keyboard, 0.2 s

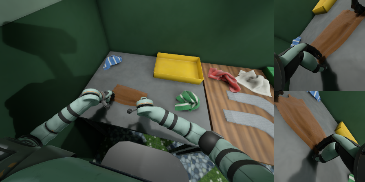R 25 585 296, 0 100 0, 11 0 99, 23, tips 13 21 104, 17 57 105, 3 57 105. L -184 570 335, 0 100 0, -32 0 -95, 31, tips 12 -18 104, 17 -61 105, 3 -61 106. Base. Head 14 49. Camera 1381, -2 81 58, 100 2 0

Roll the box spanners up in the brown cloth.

R> a1 r6 z7 L> d1 r5 w5
